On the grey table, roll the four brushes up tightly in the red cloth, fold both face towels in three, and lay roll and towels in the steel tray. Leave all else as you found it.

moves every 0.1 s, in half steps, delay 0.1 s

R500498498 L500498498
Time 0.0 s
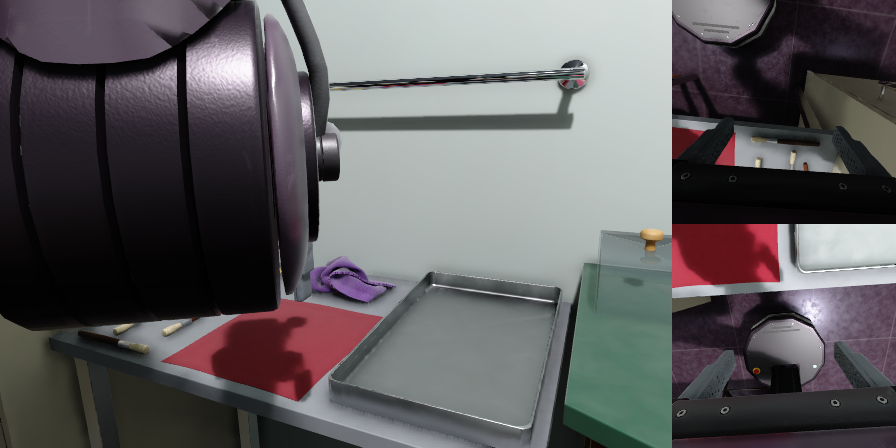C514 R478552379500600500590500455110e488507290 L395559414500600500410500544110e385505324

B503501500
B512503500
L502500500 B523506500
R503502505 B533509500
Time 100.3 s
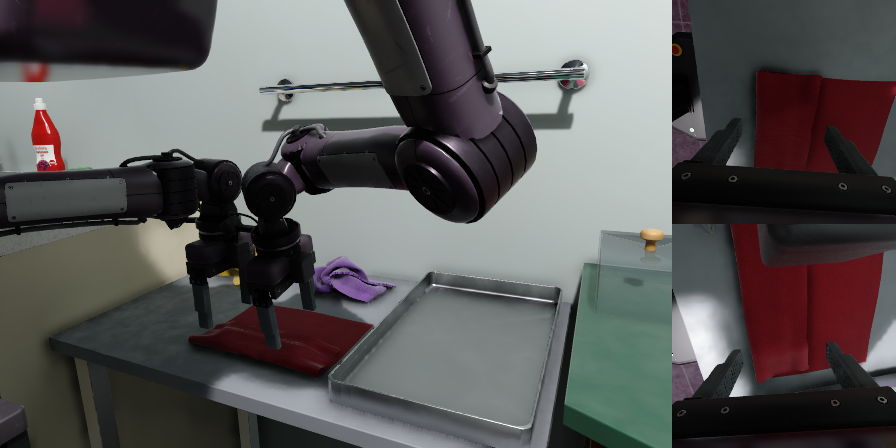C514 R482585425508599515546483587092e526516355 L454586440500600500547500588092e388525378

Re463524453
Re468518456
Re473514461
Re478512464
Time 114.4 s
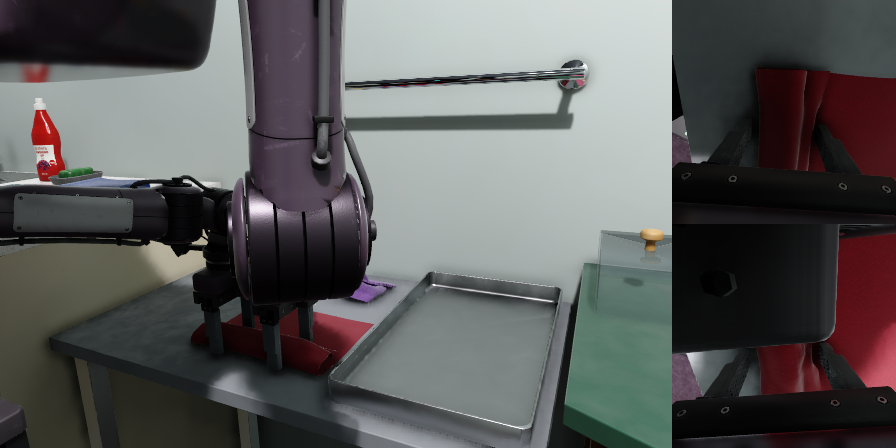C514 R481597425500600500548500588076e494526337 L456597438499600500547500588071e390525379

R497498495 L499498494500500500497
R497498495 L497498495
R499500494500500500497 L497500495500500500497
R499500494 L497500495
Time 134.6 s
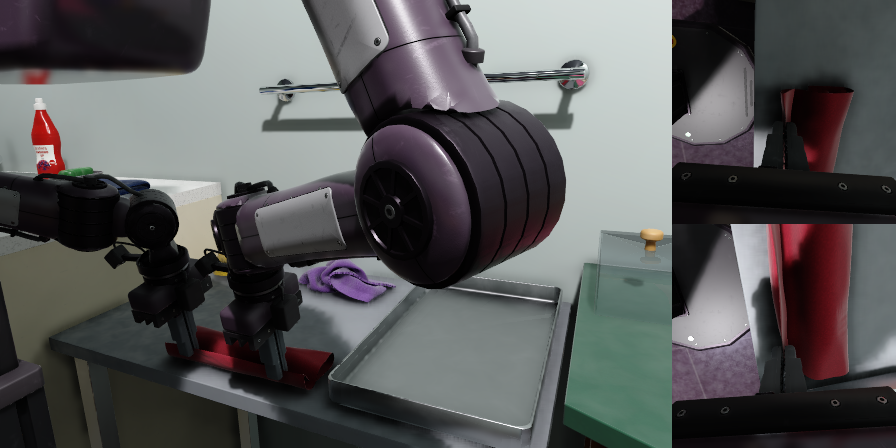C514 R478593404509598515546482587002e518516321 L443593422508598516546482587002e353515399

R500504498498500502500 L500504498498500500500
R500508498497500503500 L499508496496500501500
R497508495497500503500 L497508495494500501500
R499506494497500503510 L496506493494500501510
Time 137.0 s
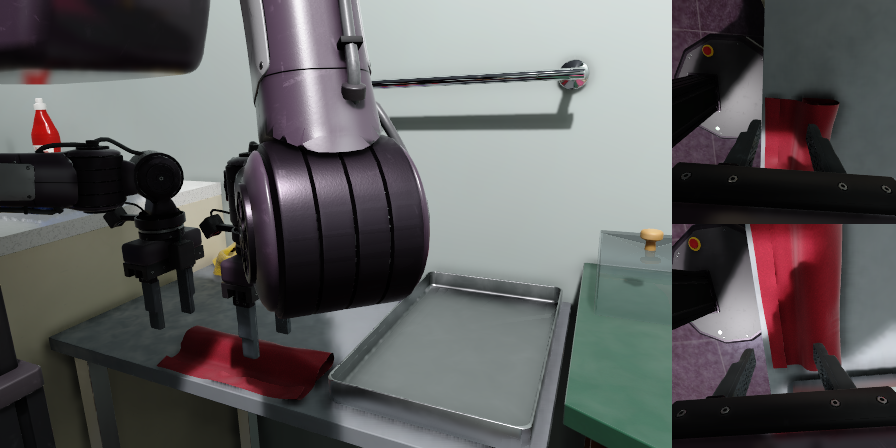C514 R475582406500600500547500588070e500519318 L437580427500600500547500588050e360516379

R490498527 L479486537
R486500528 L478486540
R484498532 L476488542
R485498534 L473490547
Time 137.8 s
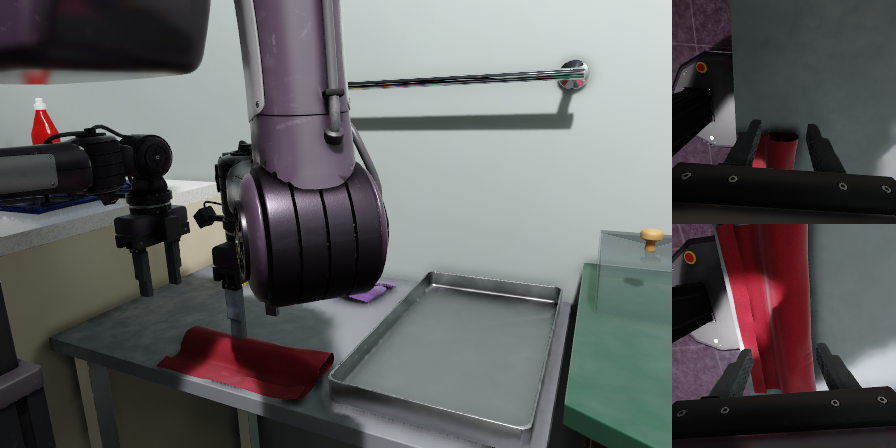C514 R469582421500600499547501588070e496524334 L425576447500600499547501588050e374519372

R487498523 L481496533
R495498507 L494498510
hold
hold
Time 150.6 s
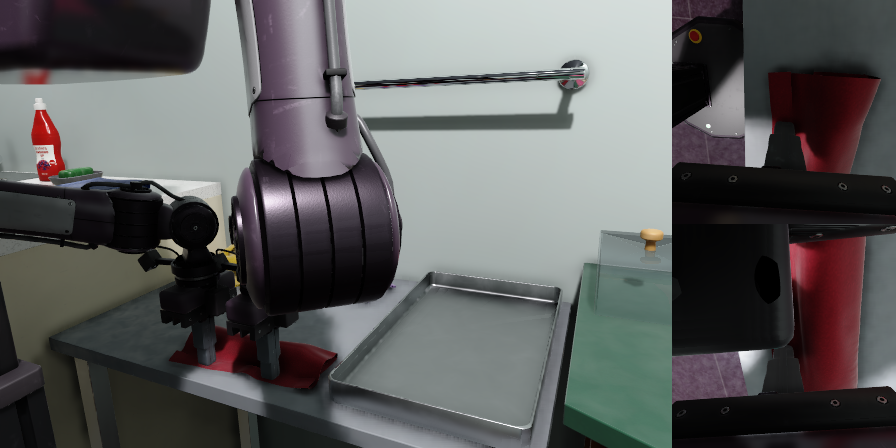C514 R474598411500600500547500588000e497522326 L449597423500600500547500588000e368521388

R497500495 L497500497
R496500493 L496500493
R495500489 L494500489
R493500487 L493500487
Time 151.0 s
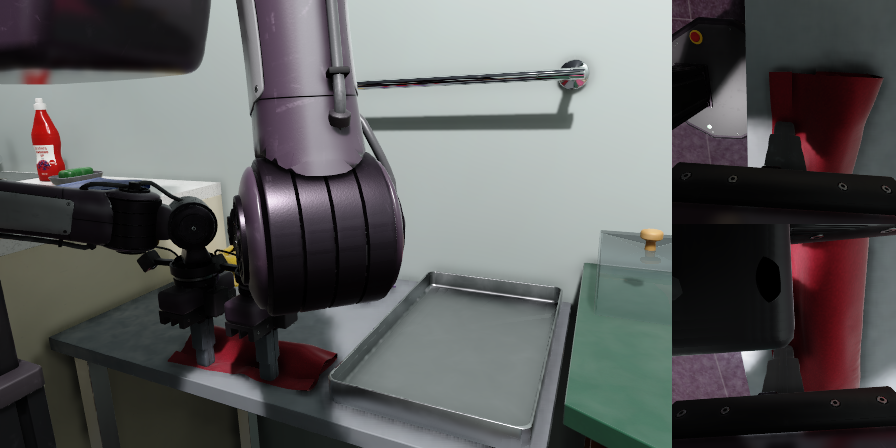C514 R474598410500600500547500588000e498522326 L448597422500600500547500588000e367521388

R493498485 L493500485
R493498485 L492500483
R493500487 L493500485
L496500491
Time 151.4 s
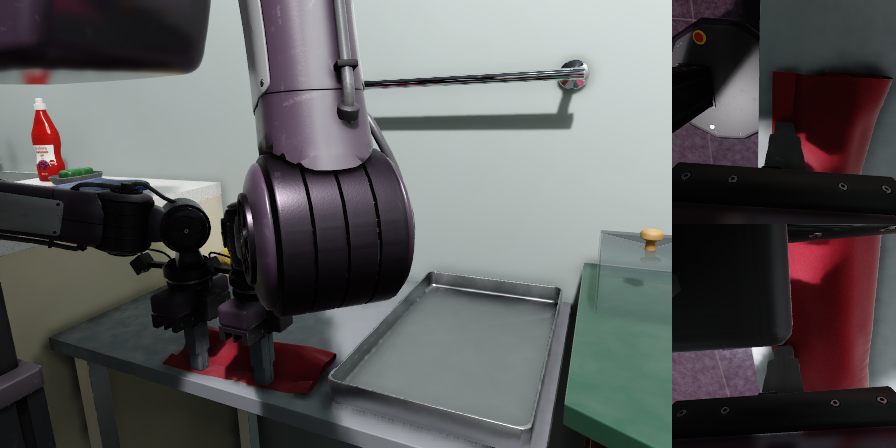C514 R473598407500600500547500588000e499521324 L447597419500600500547500588000e365520388

R497500497
hold
hold
hold
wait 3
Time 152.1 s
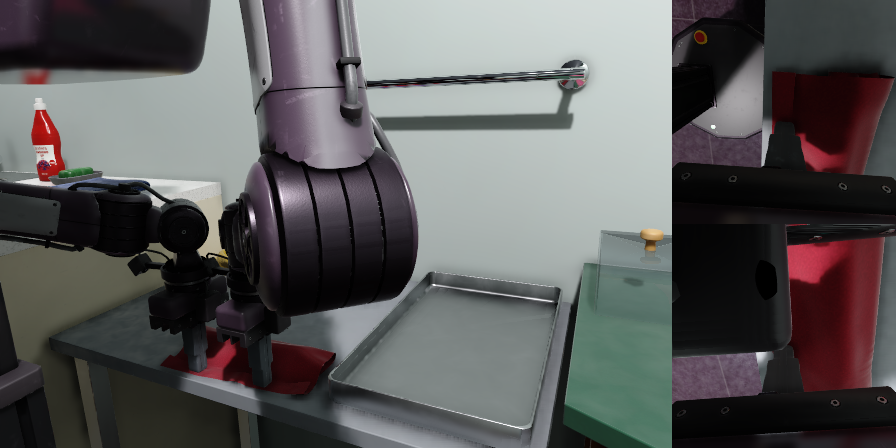C514 R472598407500600500547500588000e499521323 L447597418500600500547500588000e364520388

R500488498 L500488500
R500476498 L500478502
R500472498 L503474505
R500472502 L504474507500498500500
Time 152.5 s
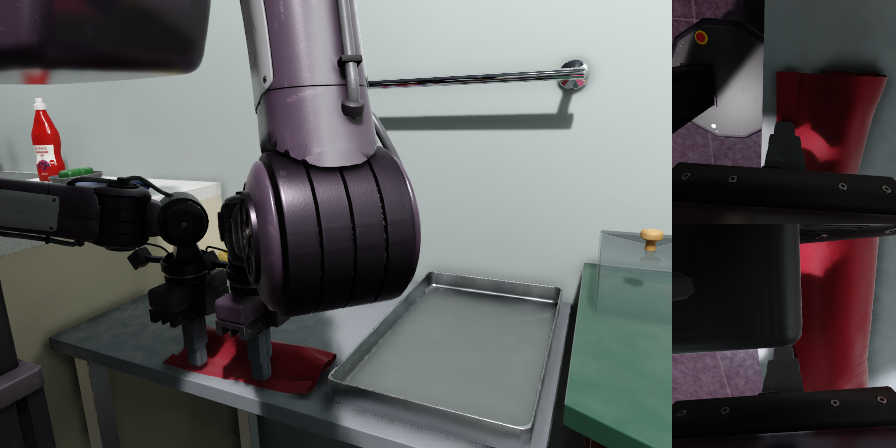C514 R472594407500600500547500588000e499521323 L447595419500600500547500588000e364520388

R506472509 L507472513
R510474516 L508474519
R511478524 L514476526
R515482530 L515482530
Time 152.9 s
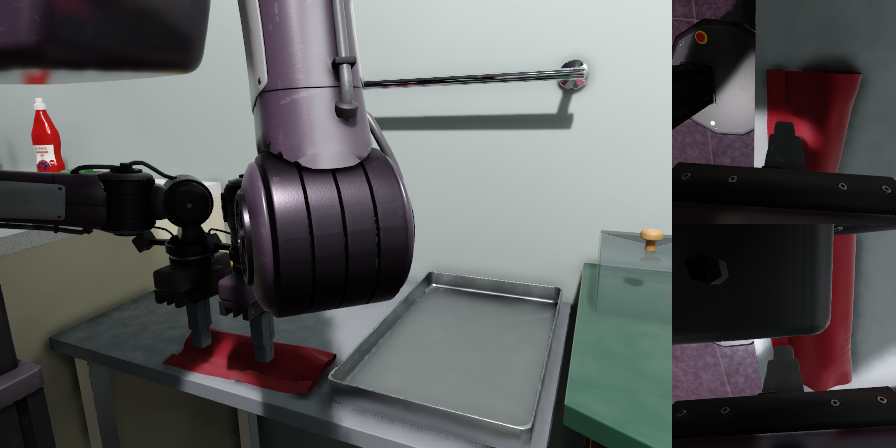C514 R474589409500600500547501588000e499521323 L449589422500600500547500588000e366520387

R515490532 L515492532
R516498533502500500500 L515498532
R514502528 L514500526
R511502520 L511502520
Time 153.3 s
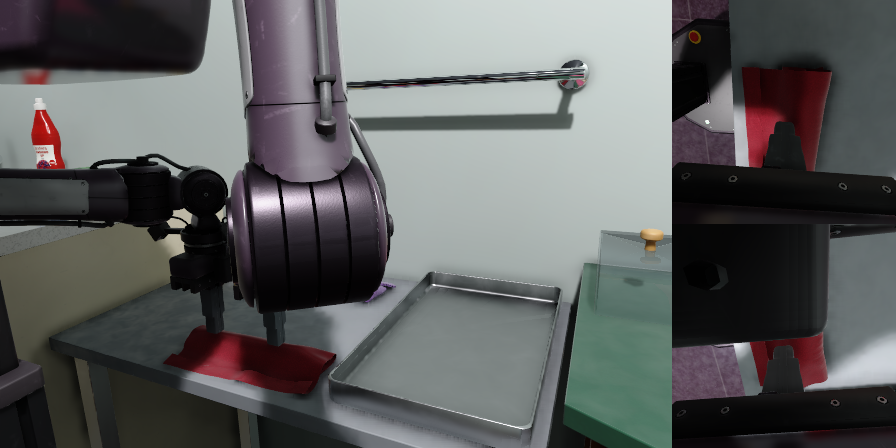C514 R477587416500600500547500588000e496523328 L452587428500600500547500588000e371522388

R504502509 L506504509
R500506502 L500506502
R500508498 L500506498
R500508498 L500508498
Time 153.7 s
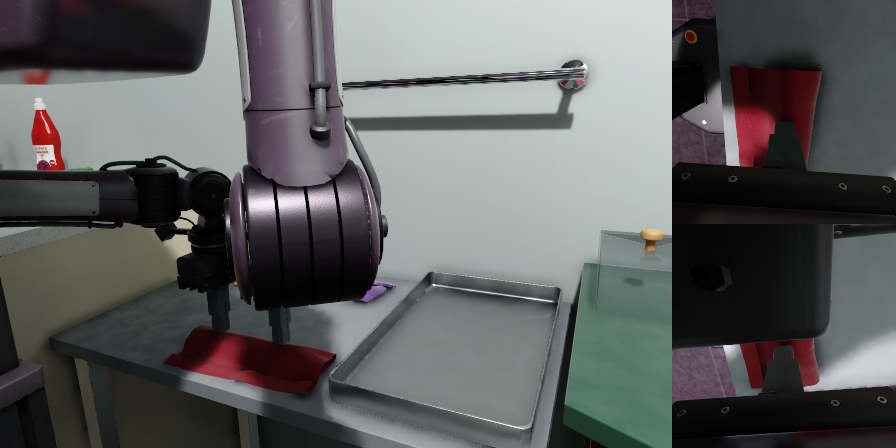C514 R478588419500600500547500588000e495523330 L453589431500600500547500588000e374523389

hold
hold
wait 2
R500500498 L500500498
R500502498 L500502498
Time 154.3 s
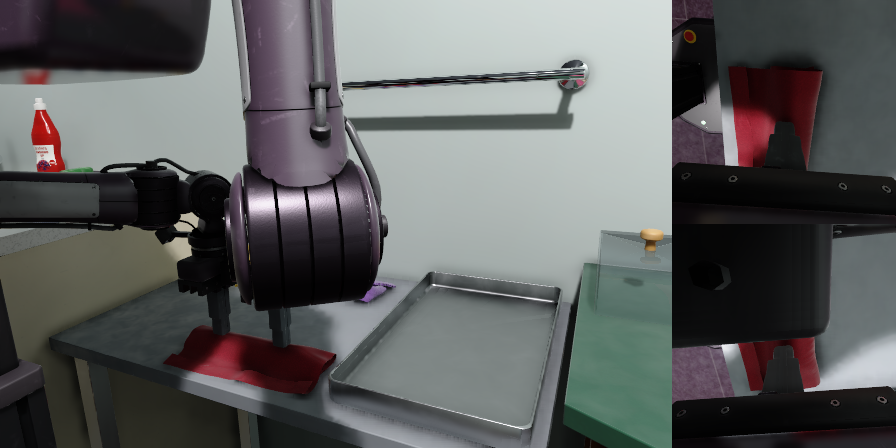C514 R478589419500600500547500588000e495523330 L453590431500600500547500588000e374523389

R500504500
R500504500 L500502498
hold
R500502498 L498502498
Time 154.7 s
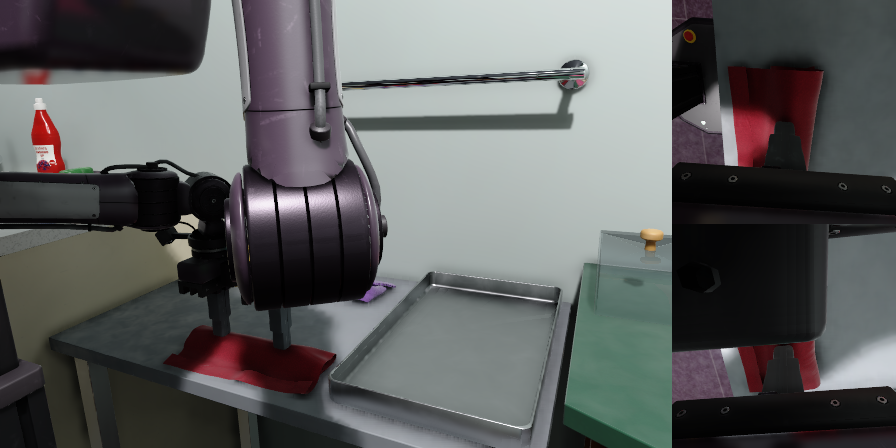C514 R478590419500600500547500588000e495523331 L453590431500600500547500588000e374523389

hold
hold
hold
L500502500
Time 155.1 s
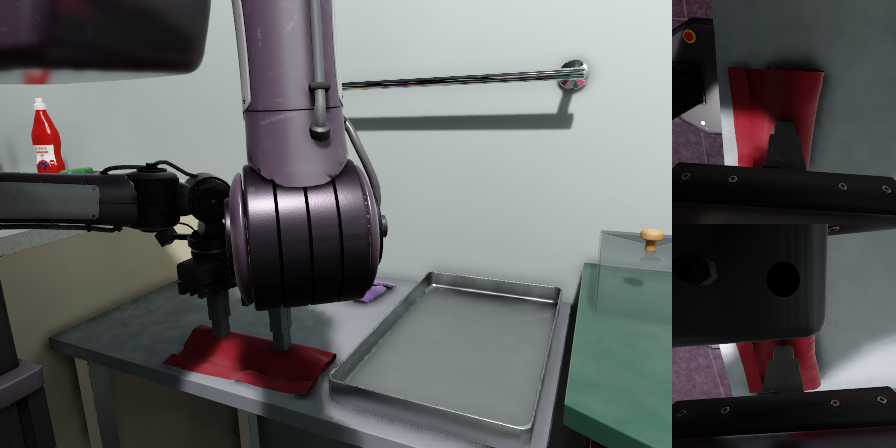C514 R478591419500600500547500588000e495523331 L453590431500600500547500588000e374523389

R500500500 L502502500502500500500
R500502500 L500502500
L500502500
R500500502 L500502502
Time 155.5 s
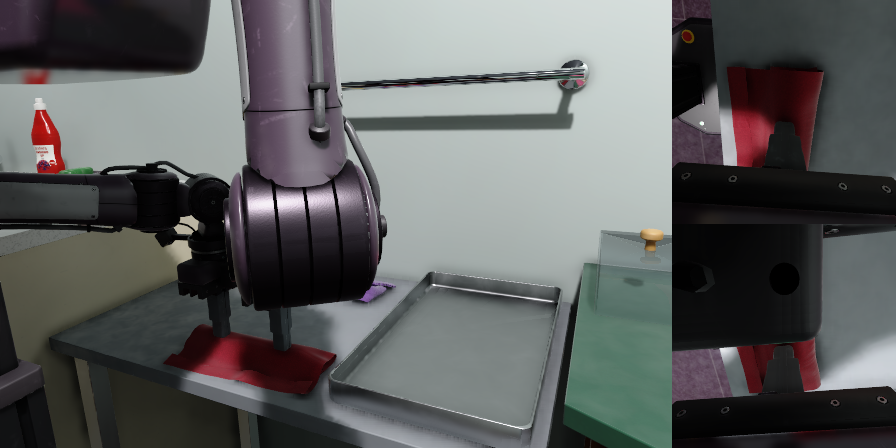C514 R478591419500600500547500588000e495523331 L453591431500600501547499588000e374523390

R501500504498502500500 L503502503
R501502504 L503502503
R503502503 L503502503
R503500503 L503502505
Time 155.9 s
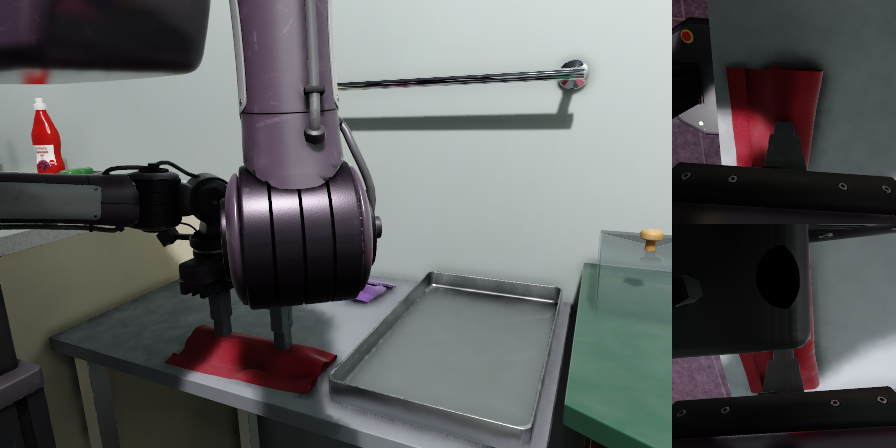C514 R479591420500600499548501588000e494524332 L454591432500600501547499588000e374523390

R503500505 L503502505
R504500507 L504502507
R504500507 L504502507
R504500507 L502502510
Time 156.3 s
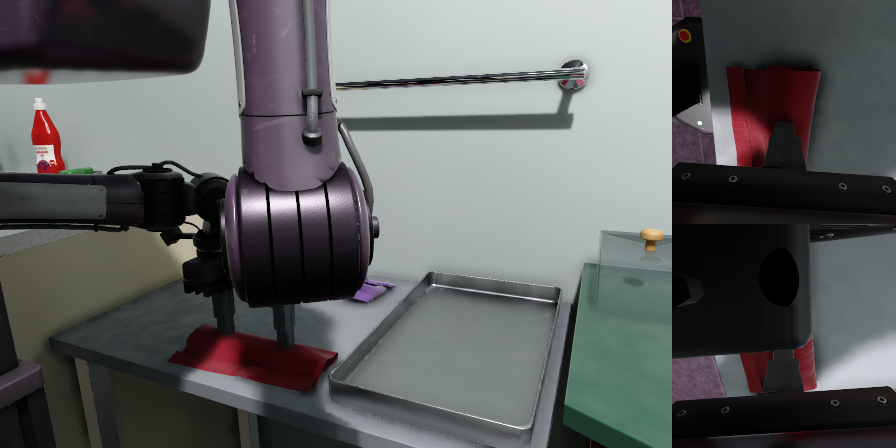C514 R479591421500600499548501588000e494524333 L455591434500600501547499588000e376524390

R504500509 L504500509
R505498511 L506498511
R506498511 L506498511
R506498511 L506498511
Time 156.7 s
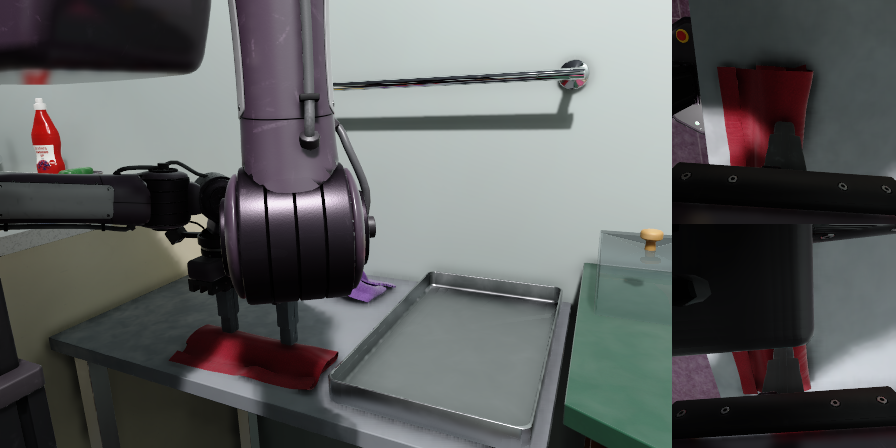C514 R481591424500600499547501588000e493524335 L456591436500600501547499588000e378524391

R507500513 L505498511
R507500515 L505498513
R505498513 L507500513
R504498507 L506500509
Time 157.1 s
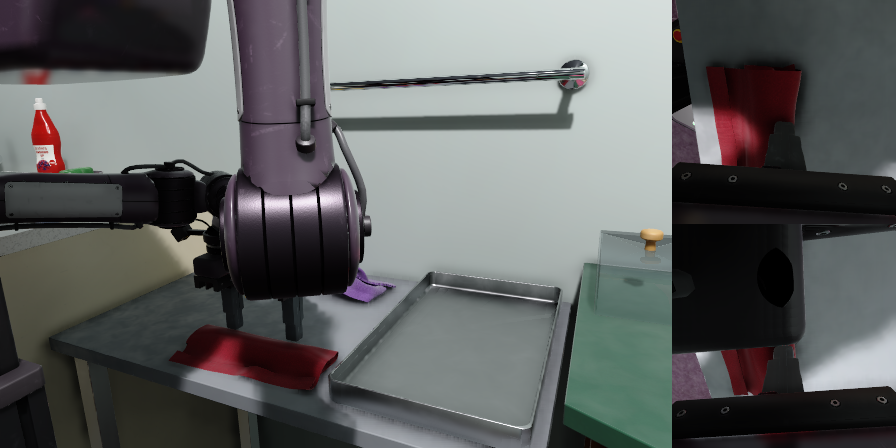C514 R482591427500600499548501588000e493525338 L457591439500600501547499588000e380525392

hold
hold
L497498497
R499498496502500500540 L497496497500500500540
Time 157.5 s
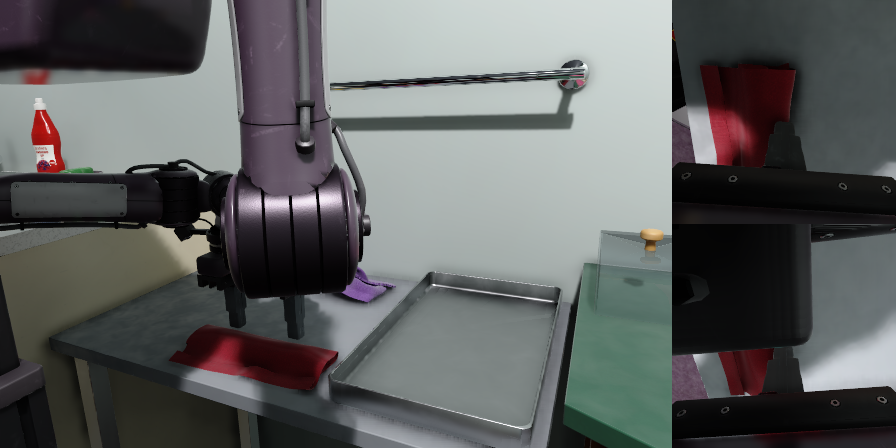C514 R483591428500600499548501588000e493525339 L458591440500600501547499588000e381525393

R501486494502498500540 L493486497500502500540
R502476489500498498540 L490476494500502500540
R502476483500498498540 L486476491500500500540
R501482477502500500540 L481482488498500500540
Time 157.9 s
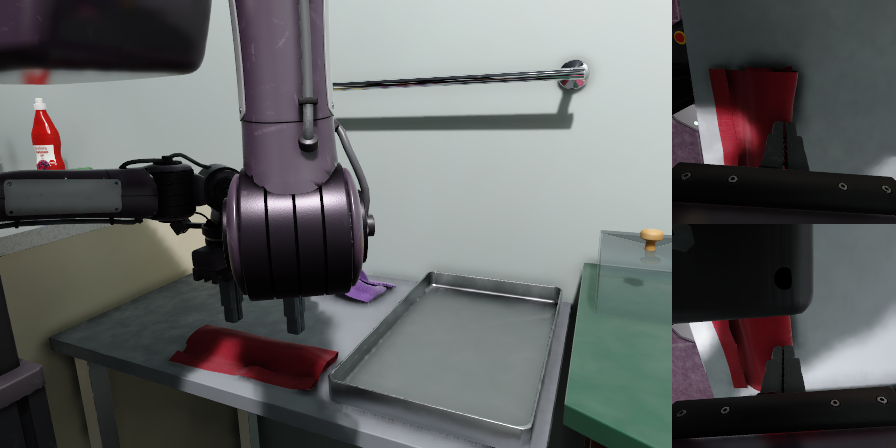C514 R483588426501600500547500588007e493525337 L456588439500600500547500588009e380524392

R502492471502500500540 L474490483500500500540
R504498464500500500531 L469496478500500500529
R506500454 L459500472
R506498445 L454500467
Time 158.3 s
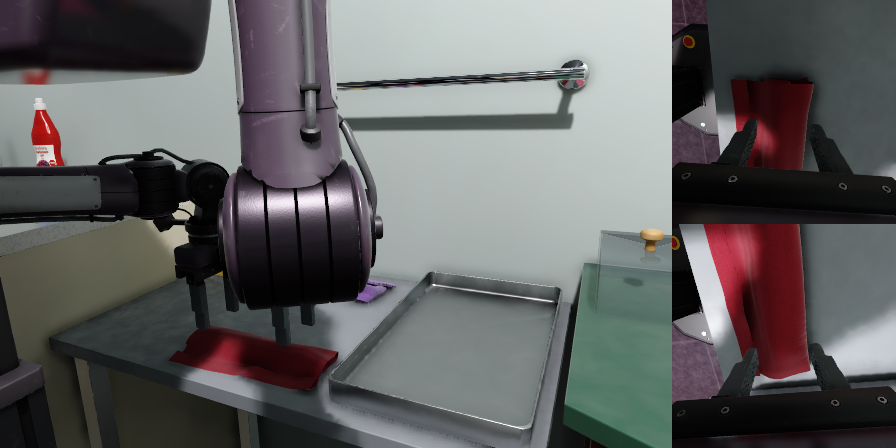C514 R484586419500600501547499588060e494524331 L450586435500600500547500588059e375523388

R506500443 L452500466
R506500445 L453500465
R504500454 L461500470
R502500463 L468500476
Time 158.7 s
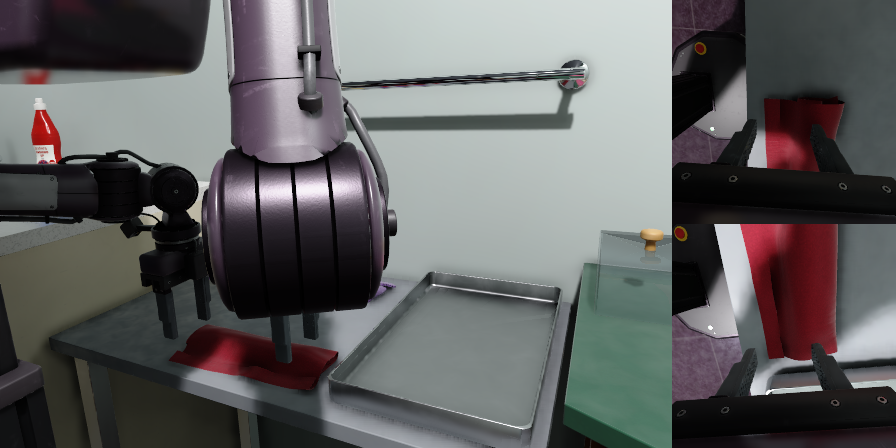C514 R485586407500600501547499589060e495520320 L440586428500600500547500588059e365519382

R500508473 L480506482
R500516482 L484516485
R499524488 L489524488
R498528492 L494528491
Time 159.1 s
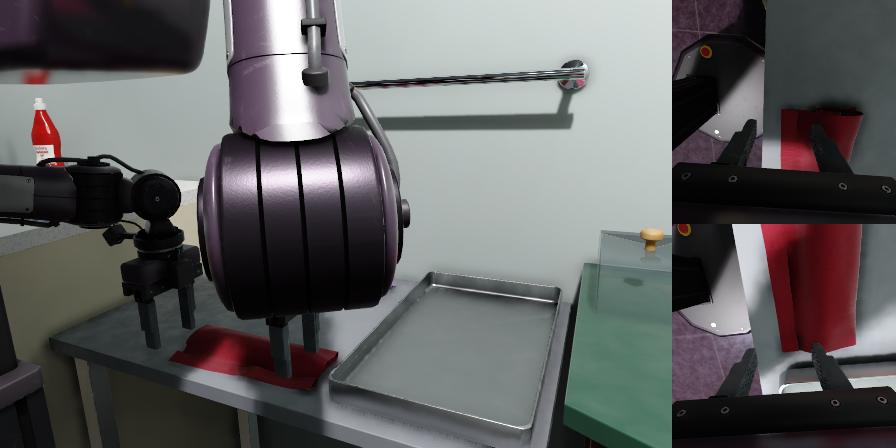C514 R485589402500600500547499589060e496517314 L436588425500600500547500588059e360516379

R499520496 L497520495
R500506498
hold
hold
R500508498 L500508498
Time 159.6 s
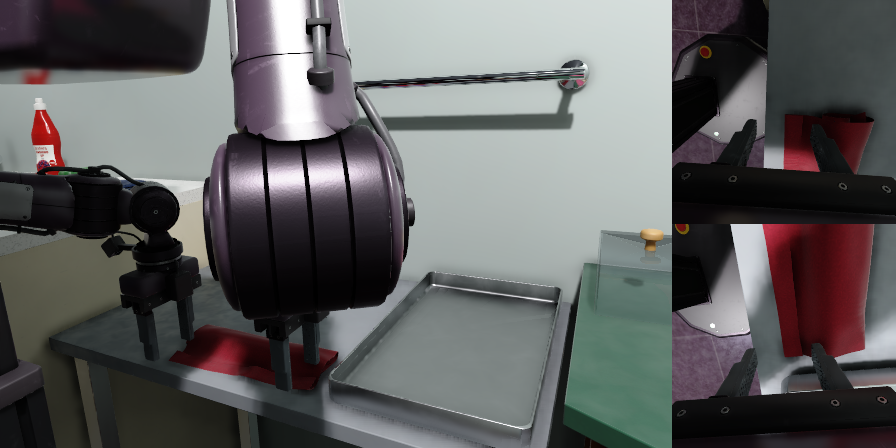C514 R485592402500600500547499588060e497517314 L435592424500600500547500588059e359516380

R499516496 L500518498
R499520496 L500520498
R500518498 L500518500e505502495
R500514498 L500514500
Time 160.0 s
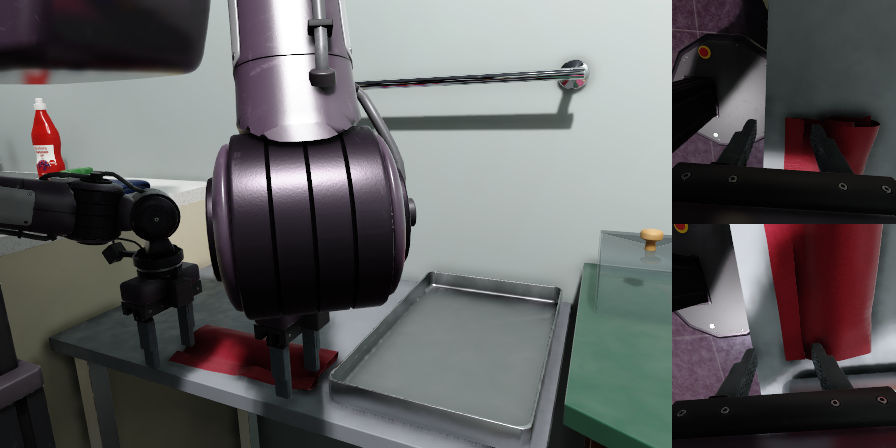C514 R485595401500600500547500589060e497518315 L435595424500600500547500588059e359517380

R500508498 L500510498
hold
hold
R500500498500500500496 L500498498502500500496
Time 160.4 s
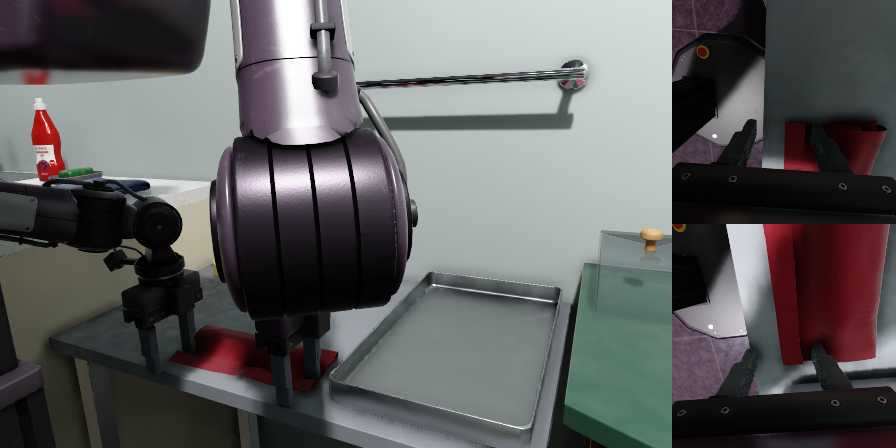C514 R485597401500600500547500589060e497518315 L435597424500600500547500588059e360517380

hold
hold
hold
R500500498500500500496 L498500498500498500496
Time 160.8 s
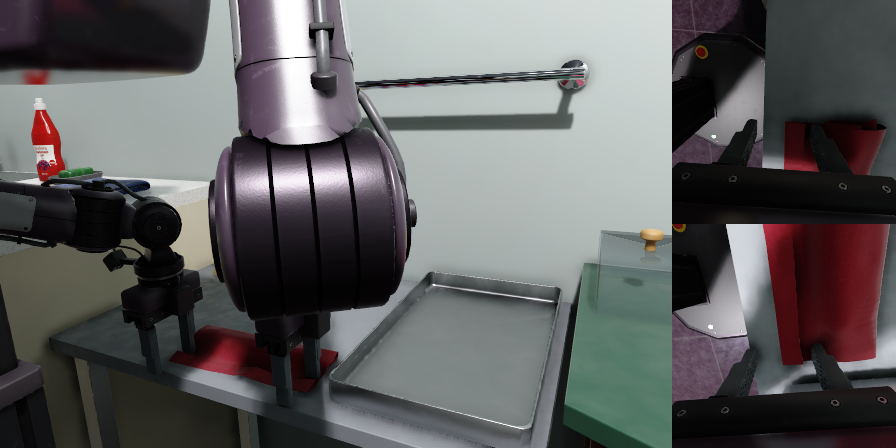C514 R485597401500600500547500589056e497518315 L435597424500600501547499588055e360517381

hold
R500500498500500500496 L500500500500500500496
L500498500
R500498498500500500496 L500498498500500500496
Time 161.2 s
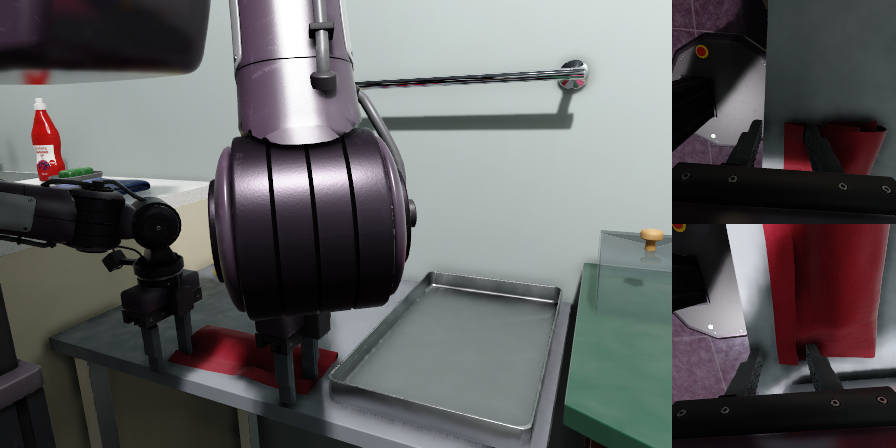C514 R485597401500600500547500589048e497518315 L435597424500600500547500588047e360517380

hold
R498500500500500500496 L498500498500500500496
R498500500
R500498498500500500496 L500500500500500498496
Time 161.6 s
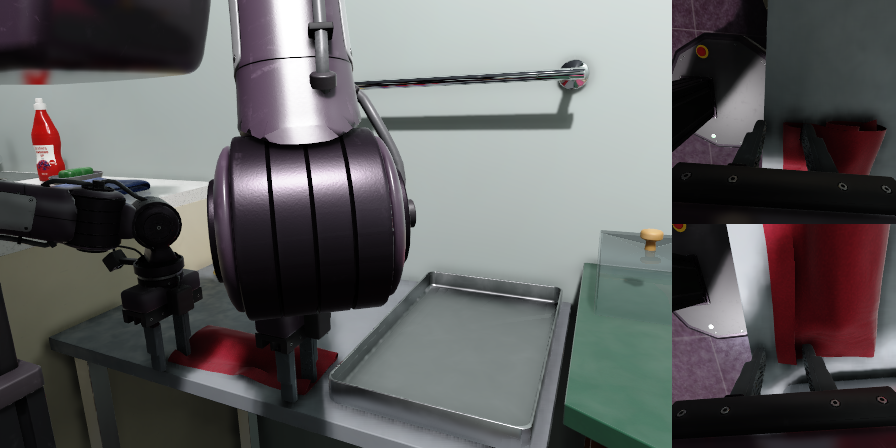C514 R485597401500600500547500589040e497518315 L435597424500600500547500588039e360517380

hold
R500500498500500500496 L500498498500500500496
hold
R500500500500500500496 L500498498500500500496
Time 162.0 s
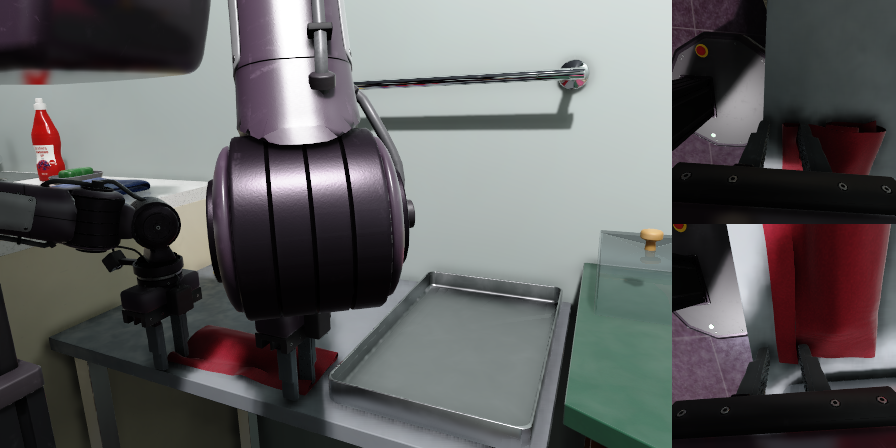C514 R485597401500600500547500588032e497518315 L435597424501600500547500588031e360517379

hold
R500498498500500500496 L500500498500500500496
hold
R498500498500500500496 L500500498500500500496
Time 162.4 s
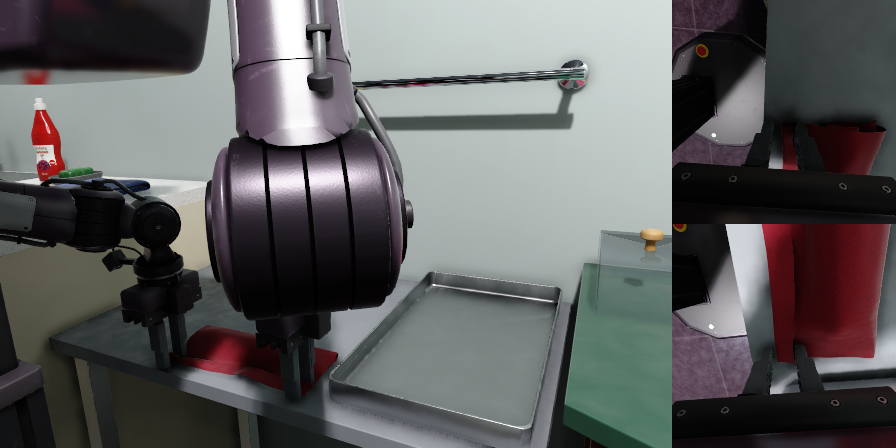C514 R486597401500600500547500589024e497518315 L435597424500600500547500588023e360517379

hold
R500498500500500500496 L500498498500500500496
hold
R500500498500500500496 L500500500500500500496
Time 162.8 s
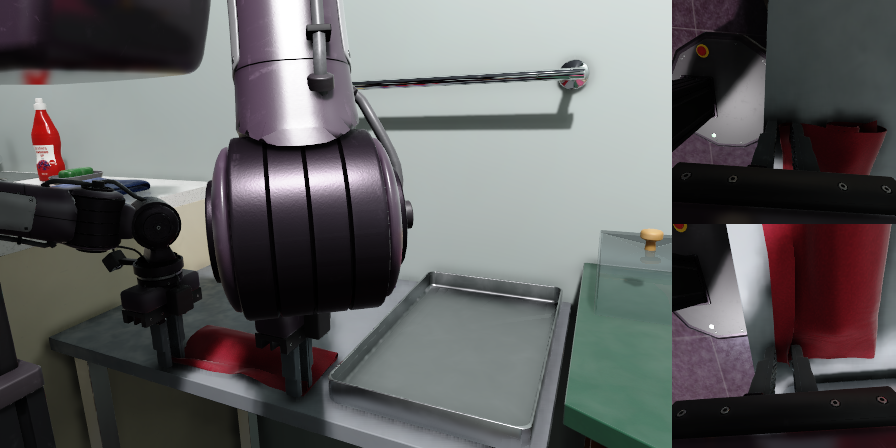C514 R485597401500600500547500589016e497518315 L435597424500600500547500588015e360517379

hold
R498500498502500500497 L500498498502500500497
L500498498
R500498498500500500497 L500500498500500500497
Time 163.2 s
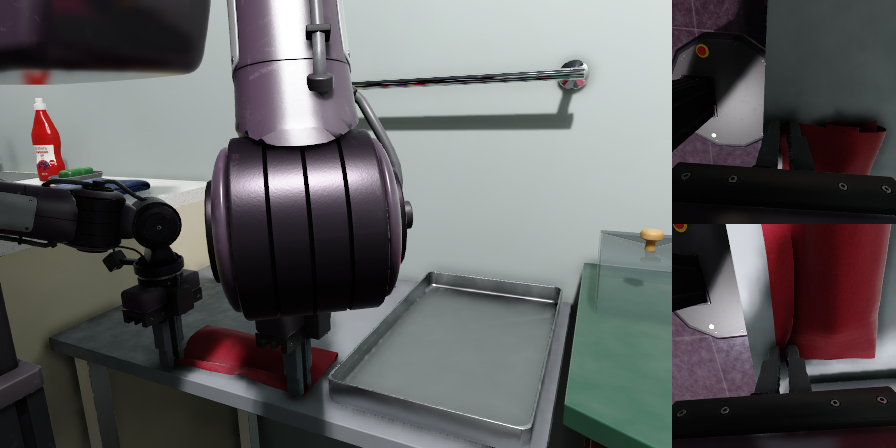C514 R485597401500600500547500589008e497518315 L435597424500600500547500588009e360517380

hold
hold
L500498500
R500502500500500500497
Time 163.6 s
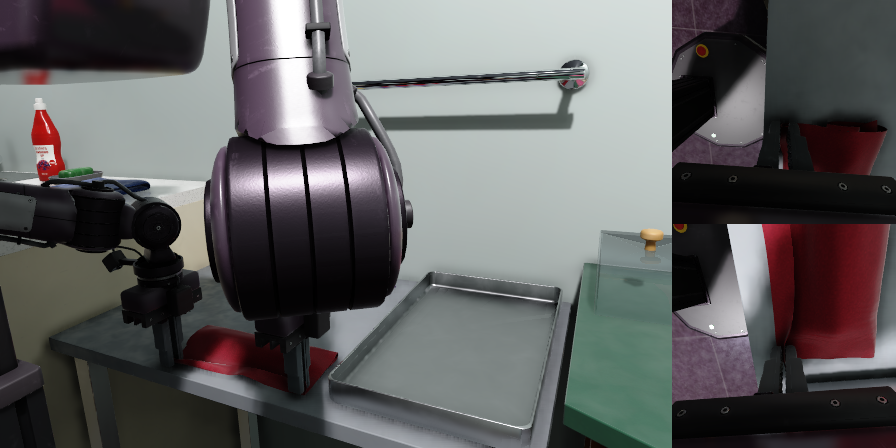C514 R485597401500600500547500588003e497518315 L435597424500600500547500588008e360517380

hold
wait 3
R502504498500500500505
hold
hold
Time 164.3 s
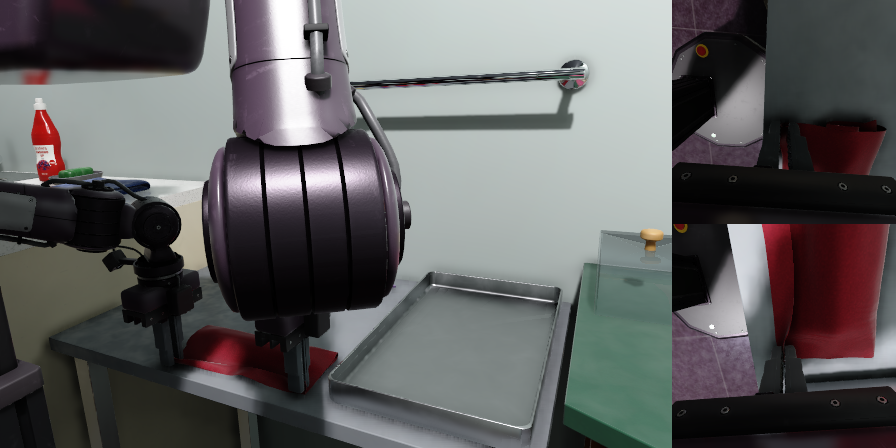C514 R485597401500600500547500589002e497518315 L435597424500600500547500588008e360517380

hold
hold
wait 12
R500496498 L500492500
R502488498 L500482500
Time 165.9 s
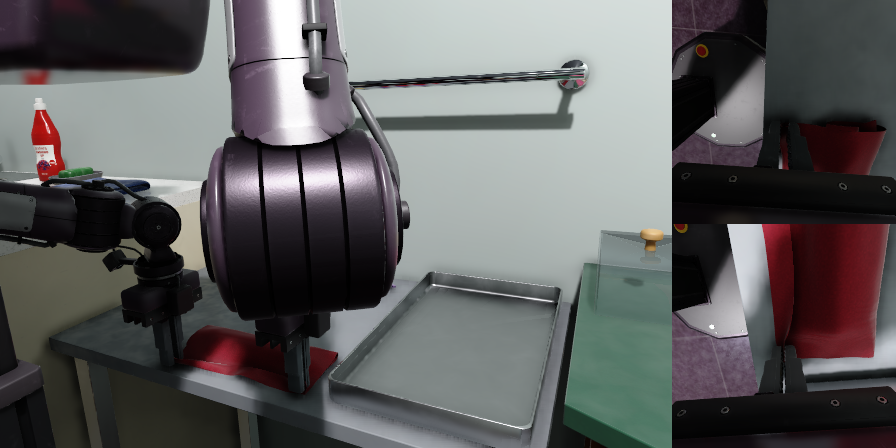C514 R485597401500600500546500589003e497518315 L435597424500600500547500588008e360517380

R502482500 L500478502
R502478500500502500500 L500476502
R500474502 L501474504
R500472502 L503472505
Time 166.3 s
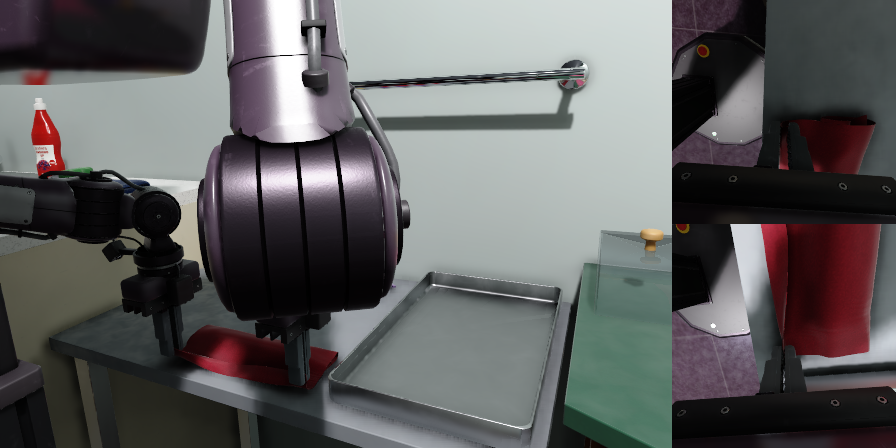C514 R486593401500600500547500588002e496517314 L435593424500600500547500588008e360516379

R503468503 L504468507
R504466507 L506464511
R505462515 L507462515
R511458520 L511458520
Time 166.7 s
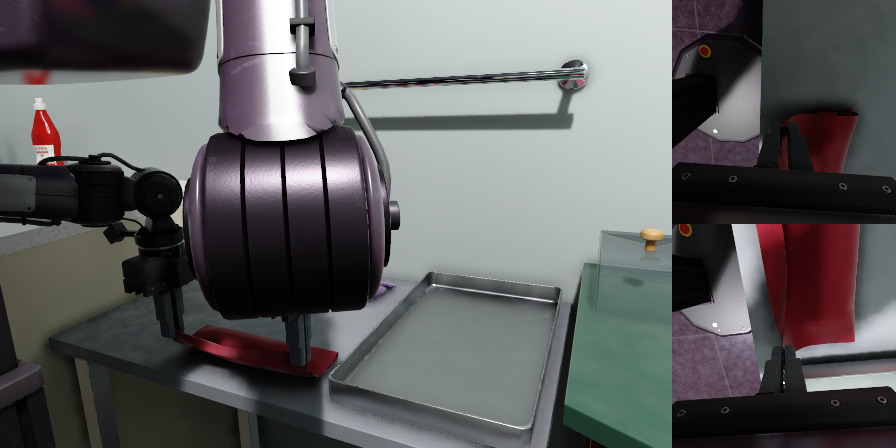C514 R486586403500600500547500588002e495517314 L436586426500600500547500588008e361517379

R513460524 L511460524
R512464526 L512464526
R515466530e497510525 L514466528
R515468532e498512529 L517468531
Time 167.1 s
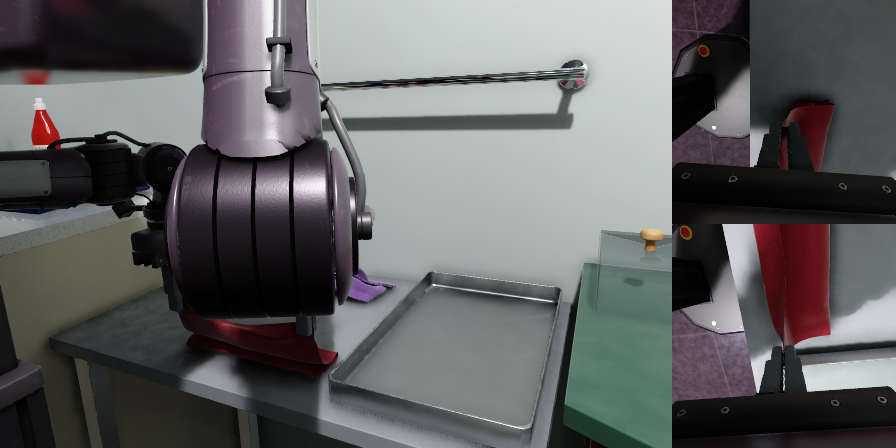C514 R489578408500600500547500588002e491519318 L439578432500600500547500588008e365519379

R518470535e494514536 L518470535
R521474538e491514541 L519474539
R519480541e493514542 L519480541
R521486540e495512544 L521486540
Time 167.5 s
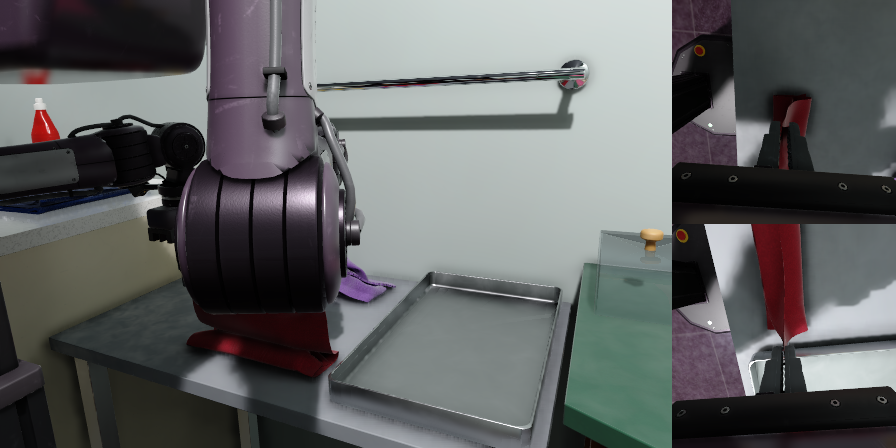C514 R493572416500600500547500588002e490522326 L443571440501600500547500588008e373522382

R521494540 L521494540
R521502540502500500500 L519502541
R519506541 L521508540
R519510541 L521510540
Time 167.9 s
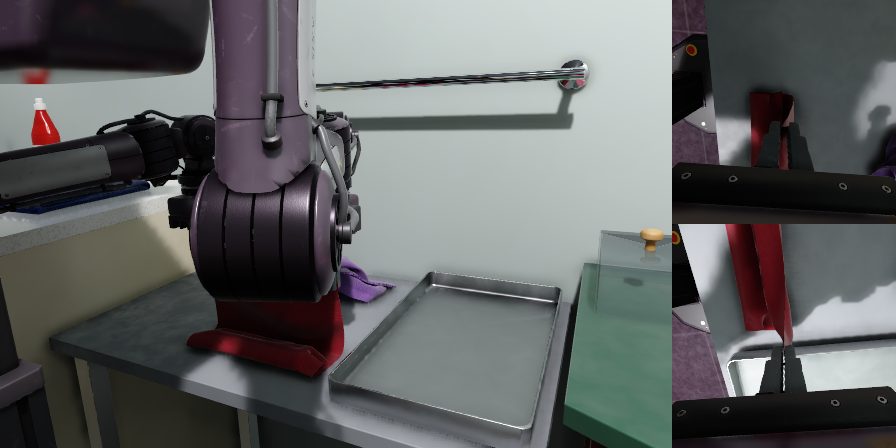C514 R498570425500600500547500588002e489524336 L447570449500600500547500588008e382524387

R519512539 L519512539
R518514535 L516514535
R517516531 L517516531
R517518529 L515518530
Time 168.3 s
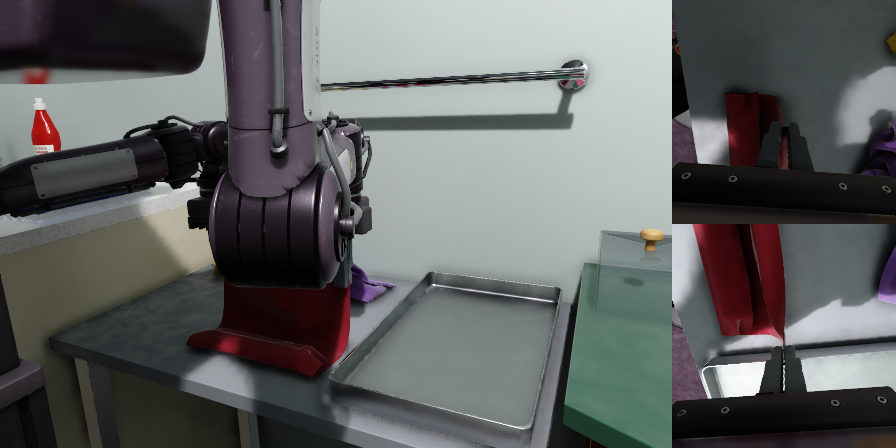C514 R502573434500600500547500588002e490525344 L452573458500600500547500588008e388525394

R514522528 L512522528
R512524526 L512524526
R511528524 L513528524
R511528520 L511528520
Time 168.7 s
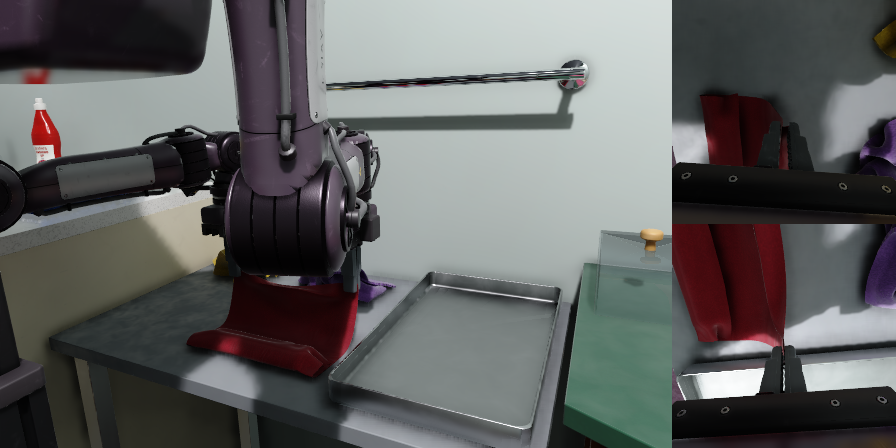C514 R505578441500600500547500588002e491525351 L455578464500600500547500588008e393525399

R506516511 L506516511
hold
hold
L498498498
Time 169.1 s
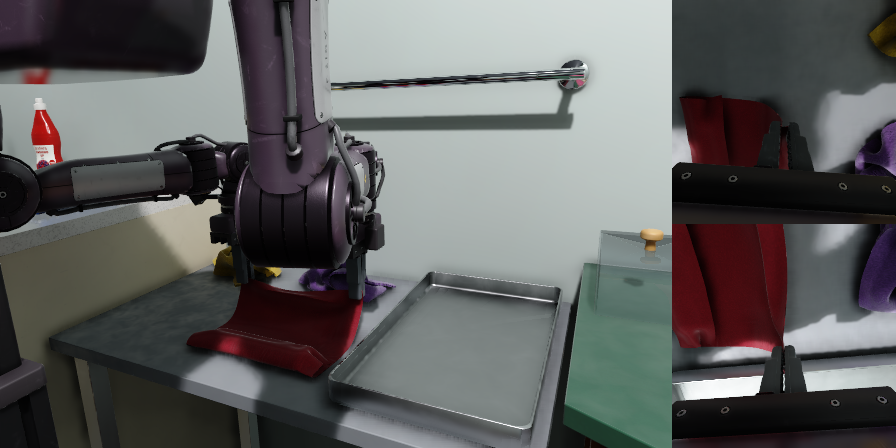C514 R507582444500600500547500588002e492525354 L457582467500600500547500588008e394525401

hold
R500500500
R500502502498500500490 L500502502
R504508507 L502508508498500502500
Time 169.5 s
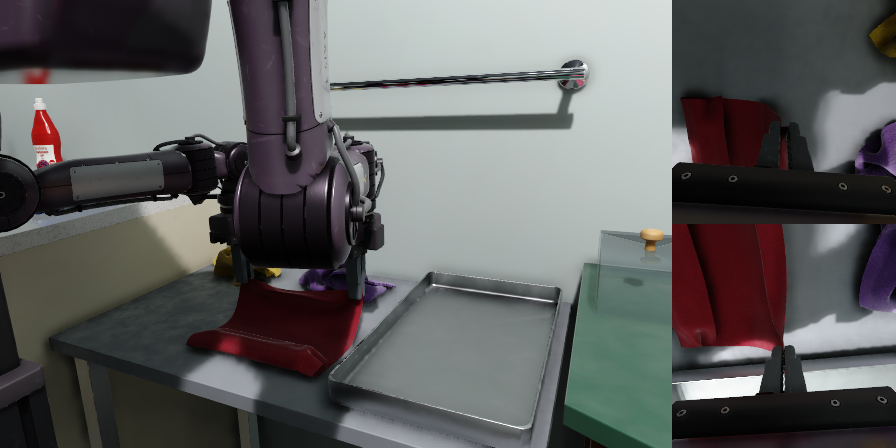C514 R507582444500600500547500588002e492525354 L457582467500600500547500588008e394525401

R507514513496500501500 L503514516497502503500
R509518514496500501500 L504518518497502503500
R509518512497500503500 L505520515497500503500
R506518511497500503500 L505520513497500503500
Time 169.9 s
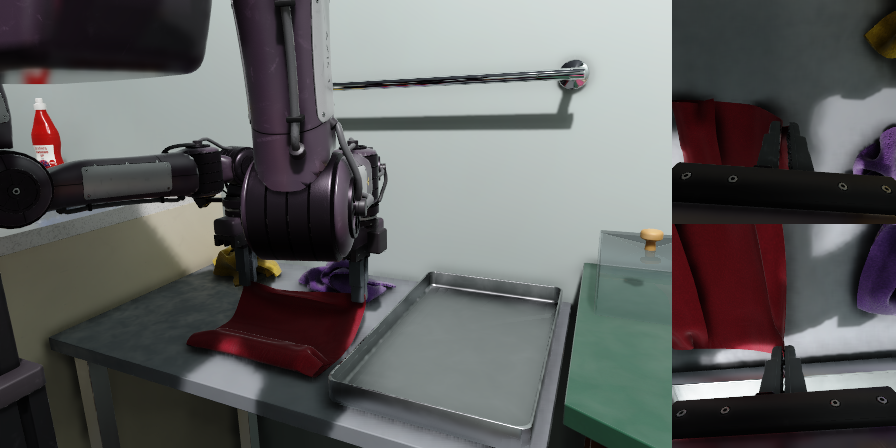C514 R508585446499600498547502588002e493525358 L457585470499600498547503588008e397525405

R505518511496500501500 L505518511497500503500
R506520511494500501500 L505520511497500503500
R506522511495500503500 L505522511494500501500
R506522509495500503500 L505522511494500501500
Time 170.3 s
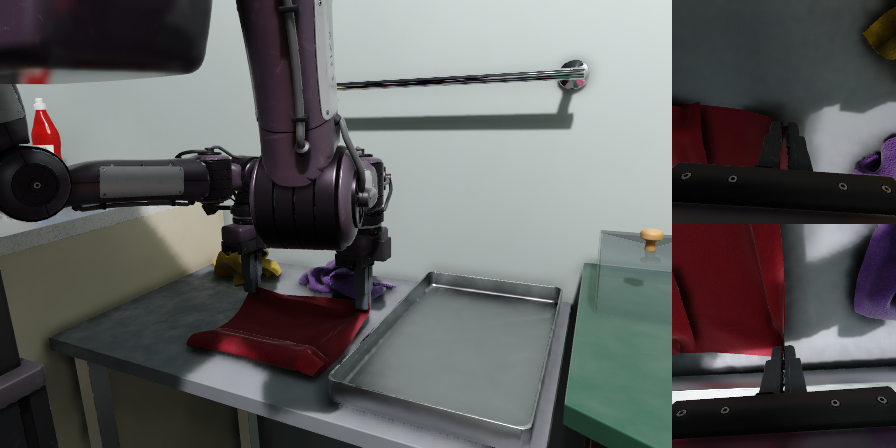C514 R510590449498600494547506588002e494524364 L459590473496600495547507588006e401524409

R503518505495500503500 L503518505497500503500
R500514502 L500514500498500502500
R497512497 L497512497
R499508494 L497510495
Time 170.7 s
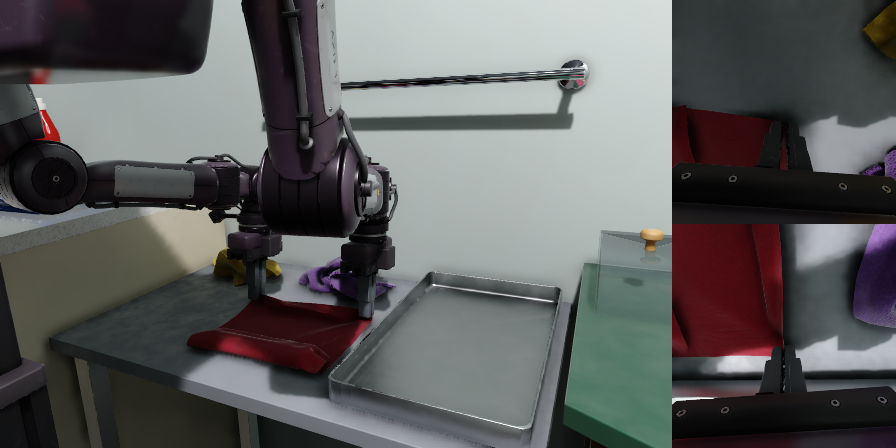C514 R511594451495599490547511588002e495522369 L460594475495599491547510588006e404523413

R499506494500500500528 L499506496500500500524
hold
hold
L498498498
